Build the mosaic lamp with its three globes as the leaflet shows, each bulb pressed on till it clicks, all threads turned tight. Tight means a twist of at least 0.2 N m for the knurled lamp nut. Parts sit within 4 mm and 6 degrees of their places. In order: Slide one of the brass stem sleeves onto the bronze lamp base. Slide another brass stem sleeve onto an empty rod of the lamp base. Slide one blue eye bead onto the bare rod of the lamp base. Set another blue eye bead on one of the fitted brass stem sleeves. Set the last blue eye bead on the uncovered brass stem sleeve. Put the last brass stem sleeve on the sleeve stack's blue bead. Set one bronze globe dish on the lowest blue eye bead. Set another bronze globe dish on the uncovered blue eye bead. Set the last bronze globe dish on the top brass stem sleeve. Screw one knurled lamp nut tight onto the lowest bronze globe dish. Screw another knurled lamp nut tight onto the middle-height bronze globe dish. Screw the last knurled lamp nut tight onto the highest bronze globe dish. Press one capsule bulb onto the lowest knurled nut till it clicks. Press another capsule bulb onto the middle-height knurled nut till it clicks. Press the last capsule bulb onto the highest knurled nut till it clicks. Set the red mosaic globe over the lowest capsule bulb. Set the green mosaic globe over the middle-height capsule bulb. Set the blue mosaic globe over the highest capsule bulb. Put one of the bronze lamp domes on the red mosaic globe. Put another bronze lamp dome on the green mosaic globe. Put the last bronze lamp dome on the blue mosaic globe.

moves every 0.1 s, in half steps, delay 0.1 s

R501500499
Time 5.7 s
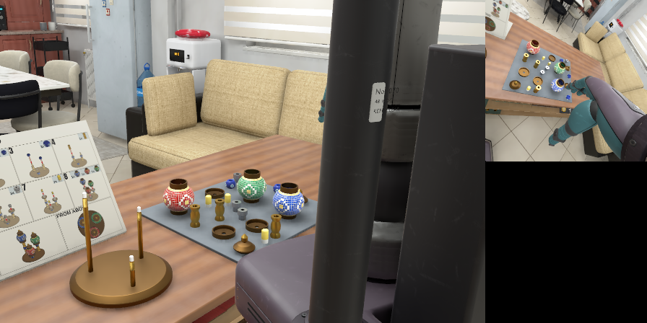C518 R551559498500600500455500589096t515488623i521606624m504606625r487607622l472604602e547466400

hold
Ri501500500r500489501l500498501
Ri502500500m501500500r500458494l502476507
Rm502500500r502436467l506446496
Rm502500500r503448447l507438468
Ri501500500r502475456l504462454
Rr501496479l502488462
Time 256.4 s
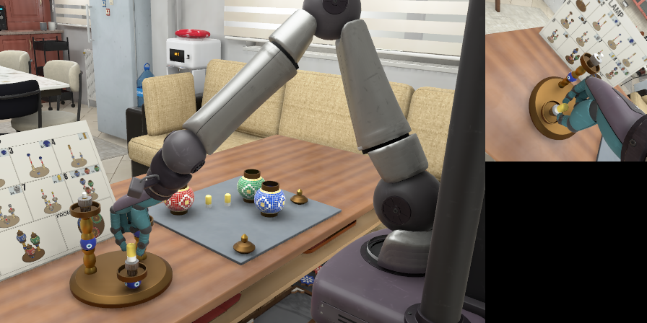C518 R449615462500600500409500542008t515530625i516563626m507543569r490541561l479539555e539503471

Rt500502500
Rt500507498i500494498m500500499
Rt501512496i502488496m500500497r500500497l500500498
Rt501515495i502485495l501500497
Rm500500497r500500497
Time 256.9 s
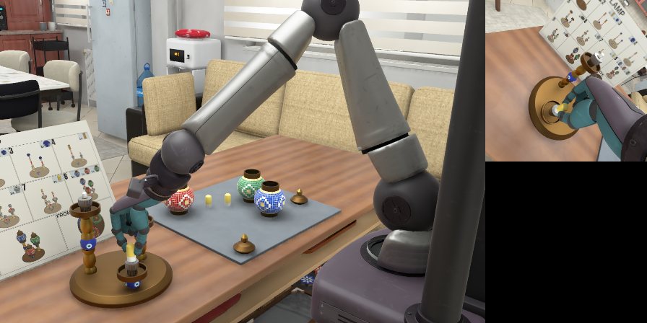C518 R449615462501600500409501542003t515534624i516560625m507544573r490540564l479539559e538503471

Rm500500497r500500497l501501497
Rt501509497i502491497m500500497r500500497
Rt500506498i501495499m500500497l500500498
Rt500503499i500497499m500500499r500500499
R503498500500498500500t500501500i499500500m500500502r500500502l500500501
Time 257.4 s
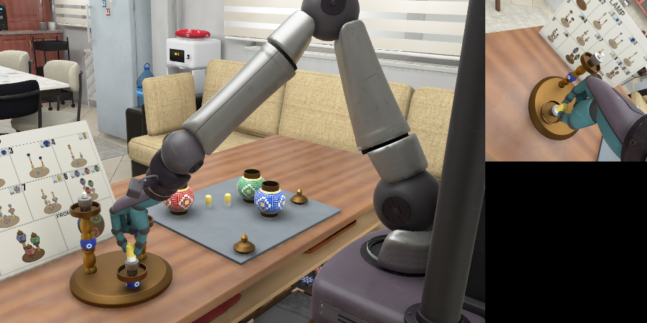C518 R449615462501600500409501542004t515533624i516561625m507544568r490540560l479539555e538503471

Rt500498500i499502500m500500502r500500502
Rt500496500i500504500
R503498500t500492500i500507500m500500501r500500501l500500502
R501498499m500500502r500500502
Rt500506500i500496500m499499504r500500504l500500504
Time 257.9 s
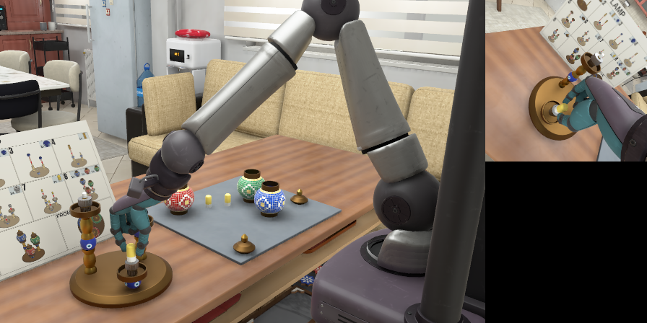C518 R449615462501600500409501541013t515527625i515566625m507544571r490540562l479539557e538503471

R501498499t500507500i500496500
R501498499t500507500i500495500l500500502
Rt500506500i500495500
hold
Rt500502499i500498499
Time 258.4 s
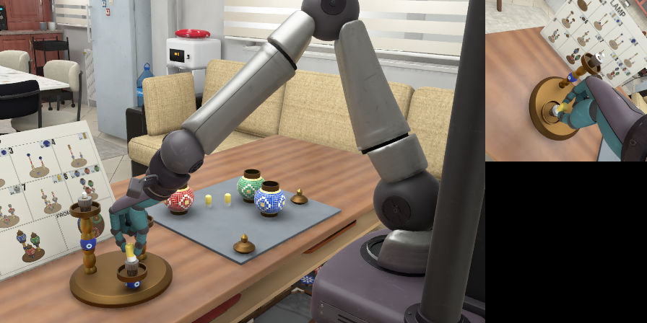C518 R449615462501600500409501541005t515533625i515563626m506543574r490540566l479539560e538503471

Rt501507498i501494498m500500499r500500499l500500499
Rt502512496i502489496m500500497r500500497l500500497
Rt502516494i502486495l501500497
R503498500t502515495m500500497r500500497
Rt502519493i503483494m500500497r500500497l501501498
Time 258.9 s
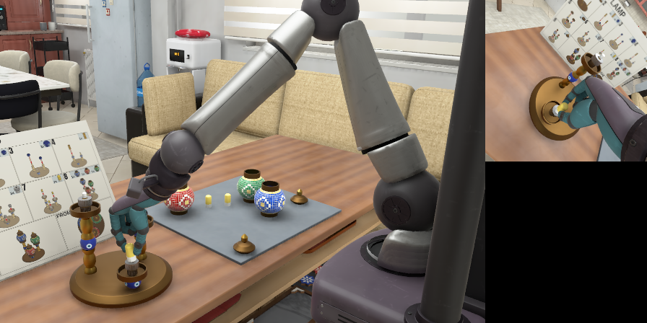C518 R449615462501600500409501541003t515534624i516561625m506543572r490540564l479539557e538503471

Rt504528488i505474488m500500497l500500498
R503500500t504533485i506469485m500500497r500500497l500500498
R503504500m500500497r500500497l500500498
R503510500t504530487i505472487m500500497l500501498
R503514500t504522491i503480492m500500497r500501497l500501498
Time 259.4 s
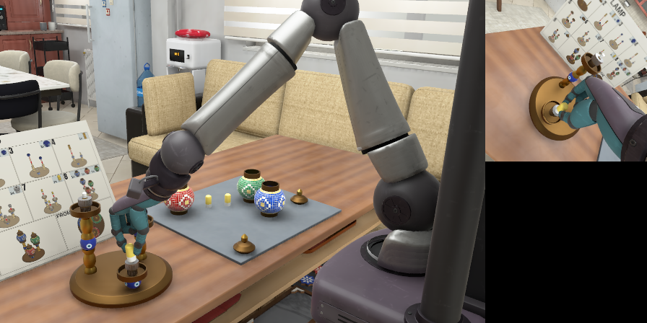C518 R449615462501600500409501541001t514535624i516560625m506544567r491540559l479540554e538503471

R503520500m500500497l500501498
R503524500t505526489i504477490m500500497l500501498
R503526500t506529487i505474488m500501498r499501499
Rt505531486i505471486l500501499
R503514494t510530486i502471485r499502499
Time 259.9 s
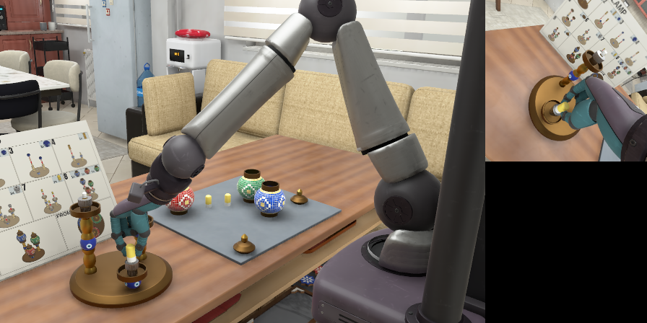C518 R449617463500600500409500542000t508539622i519557624m506544563r490541557l478541551e536504471

R505498489t509520490
R508482489t507512494
R507476487
R507474490t508513494i504475487
R507480490
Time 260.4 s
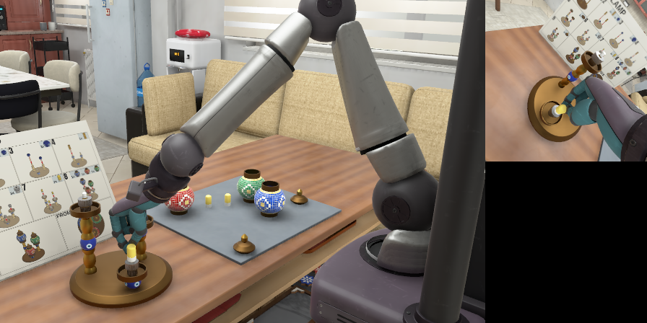C518 R449616463501600500409500542000t509554617i517553623m506545563r490543556l478542551e537504471

hold
Rt509513493i504474486
Rt506487507i498502501m500498511r500498510l501497509
Rt507499502i501491496m500498509r500498508l501497507
Rt506490506i498505501m500499510r500498508l500498507
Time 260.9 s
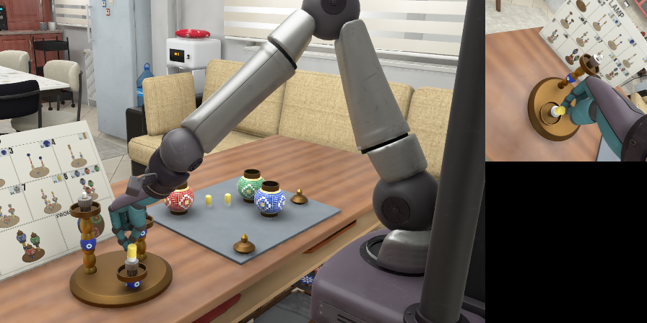C518 R449614462501600500409500542000t508552619i517554625m506543567r490541561l479540555e538503471

Rt505473505i498514501r500500502l500500502
Rm500500503r500500502
R504502496499498501500t508471504m500500502
Rt507484501
Rt502496501i500501500
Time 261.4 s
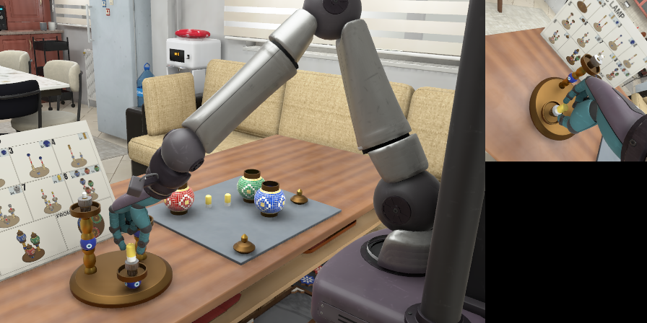C518 R449614461500600500409500541016t514524624i515568626m506543574r490540566l479539559e539503471

Rt500502500
Rt499504500
Rt499503500
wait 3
R503500500
R501502501t500505500i500495500
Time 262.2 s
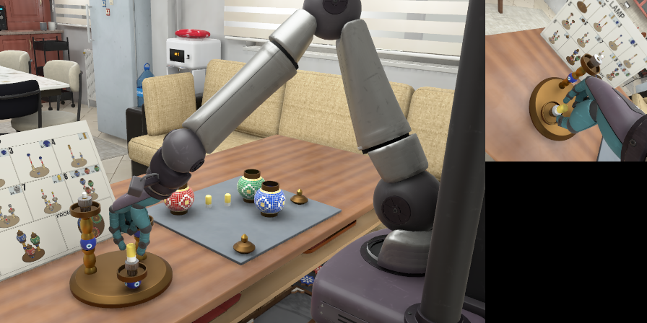C518 R449614462500600500409500541016t515525625i515568626m506543575r490540566l479539559e539503471

R501504501
R503502500500498500500t500505500i500494500
R503500500t500505500i500494500
Rt500505500i501494500
Rt500505500i501494500
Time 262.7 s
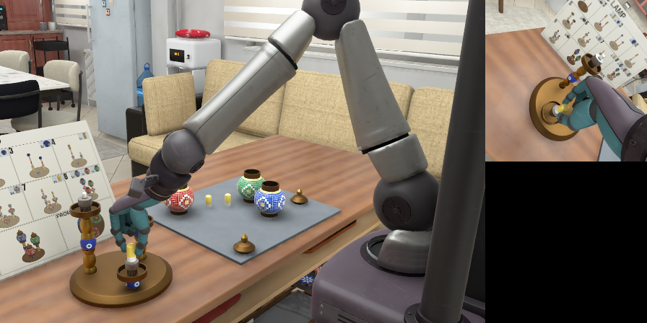C518 R449615462500600500408500540007t515531625i515562626m506543575r490540566l479539559e538503471

Rt500503499i501495499m500500499
Rt501509497i501491496m500500497r500500498l500500499
Rt501514495i502486494r500500497l501500497
Rt501515495m500500497
Rt501515495i502486495m500500497r500500497
